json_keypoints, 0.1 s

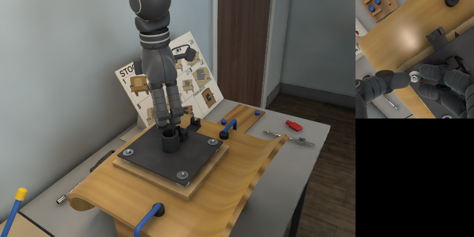R 481 -695 244, -1 0 -100, -1 100 0, 11, tips 0 -17 159, 15 16 160, -15 16 160. Base. Camera 601 -107 625, -21 -81 -54, -95 29 -7
{"arm": {"points": [482.2, -694.4, 364.4, 481.4, -710.2, 244.5, 481.2, -679.4, 244.4], "thumb": [0.0, -17.5, 158.9], "index": [15.2, 15.6, 159.8], "middle": [-15.2, 16.1, 160.0]}, "base": [0.0, 0.0, 0.000]}

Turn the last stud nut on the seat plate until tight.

{"arm": {"points": [482.9, -698.3, 361.8, 488.2, -711.9, 241.7, 475.2, -684.0, 242.0], "thumb": [0.0, -18.1, 158.9], "index": [15.2, 15.9, 159.9], "middle": [-15.2, 15.8, 159.8]}}
